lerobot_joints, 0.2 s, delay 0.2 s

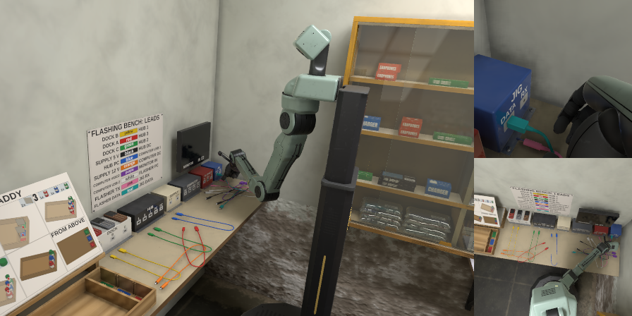R joints 43 18 88 -15 -66 61, 557 -471 28, 44 -2 -90, -6 -100 -1, 16, tips 22 32 129, 23 81 130, 8 52 90, -13 48 80. Torso joints 604. Base. Camera -184 1369 817, 33 -89 -31, -93 -37 7
{"j1.pos": 42.9, "j2.pos": 18.4, "j3.pos": 88.2, "j4.pos": -15.3, "j5.pos": -65.5, "j6.pos": 60.6, "grip.pos": 14, "thumb_x.pos": 22.2, "thumb_y.pos": 31.5, "thumb_z.pos": 128.8, "index_x.pos": 23.1, "index_y.pos": 81.2, "index_z.pos": 130.3, "middle_x.pos": 8.2, "middle_y.pos": 52.4, "middle_z.pos": 89.6, "ring_x.pos": -13.4, "ring_y.pos": 48.2, "ring_z.pos": 80.0, "t1.pos": 603.7, "forward.pos": 0.0, "left.pos": 0.0, "turn_left.pos": 0.0}

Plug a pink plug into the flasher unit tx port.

{"j1.pos": 42.7, "j2.pos": 18.7, "j3.pos": 84.3, "j4.pos": -16.0, "j5.pos": -62.1, "j6.pos": 61.9, "grip.pos": 14, "thumb_x.pos": 22.2, "thumb_y.pos": 31.4, "thumb_z.pos": 128.9, "index_x.pos": 23.1, "index_y.pos": 81.2, "index_z.pos": 130.2, "middle_x.pos": 8.2, "middle_y.pos": 52.5, "middle_z.pos": 89.6, "ring_x.pos": -13.5, "ring_y.pos": 48.3, "ring_z.pos": 79.5, "t1.pos": 603.7, "forward.pos": 0.0, "left.pos": 0.0, "turn_left.pos": 0.0}
